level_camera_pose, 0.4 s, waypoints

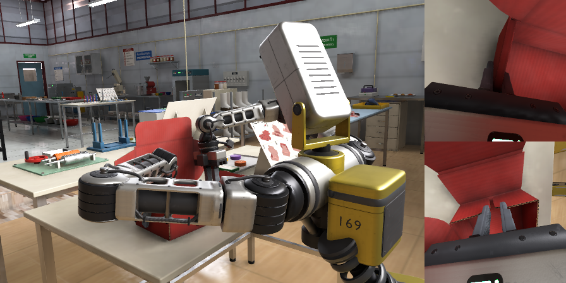R -8 352 1110, 8 99 -9, 70 -12 -70, 20. L -198 402 952, -29 91 28, 70 1 71, 9. Base. Camera 432, -1 18 98, 100 3 0
R498588528508599491570488430020 L450601488471591528570501571009 B500500500

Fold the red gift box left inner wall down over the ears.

R498591527509599491571487430022 L450603488471591528570501571007
